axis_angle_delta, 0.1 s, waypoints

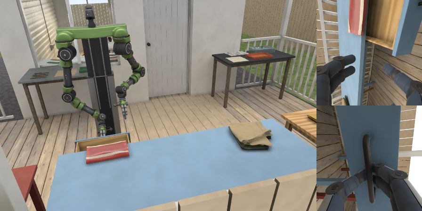R 326 -45 713, 99 0 -14, 14 0 99, 0, tips 0 -4 143, 12 0 145, -12 0 145. L 307 166 907, 85 1 -53, -53 -1 -85, 50, tips 0 34 146, 12 -33 147, -12 -33 147. Base. Camera 2031 74 1857, -87 19 -45, 24 97 -4

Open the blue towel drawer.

right position: -1.4 -0.1 0.2; rotation: -0.05 1.00 0.00 0.5; gripper: 0.0; thumb: 0.0 2.2 -1.3; index: 0.0 -1.6 -0.9; middle: 0.0 -1.6 -0.9
left position: 0.0 0.0 0.0; rotation: 0.45 -0.89 -0.02 0.1; gripper: 4.9; thumb: 0.0 0.0 0.0; index: 0.0 -0.1 0.0; middle: 0.0 -0.1 0.0
base: 0.0 0.0 0.0
